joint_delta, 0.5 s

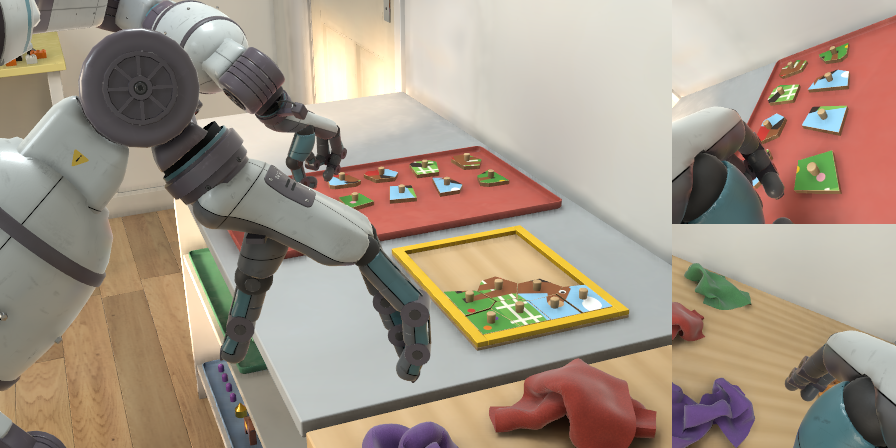R joints 63 54 -7 118 53 -98 27, 682 -397 263, 0 0 -100, 100 0 0, 119, tips 21 -14 152, 30 130 154, 6 130 155. L joints 51 82 -41 130 34 -90 107, 548 489 52, 3 2 -100, -53 -85 -4, 9, tips 24 -37 133, 26 -80 135, 9 -54 92. Torso joints 410. Base. Camera 787 -1025 654, -13 90 -41, 99 12 -4

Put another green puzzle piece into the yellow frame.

R501500499500499499500500 L449612485505575511678499t500500499i500500500m500500499
